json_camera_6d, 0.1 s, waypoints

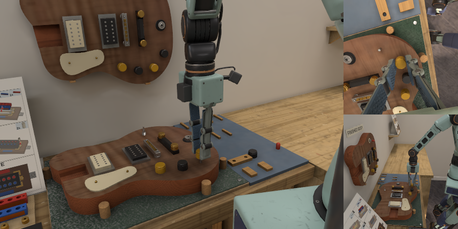R 70 80 663, 5 93 36, 44 31 -84, 24. Base. Camera 412, -5 -93 -36
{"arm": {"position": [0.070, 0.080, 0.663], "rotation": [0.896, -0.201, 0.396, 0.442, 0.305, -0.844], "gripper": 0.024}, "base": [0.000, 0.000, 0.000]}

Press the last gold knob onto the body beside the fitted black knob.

{"arm": {"position": [0.071, 0.083, 0.665], "rotation": [0.900, -0.200, 0.388, 0.434, 0.311, -0.846], "gripper": 0.015}, "base": [0.001, 0.000, 0.000]}
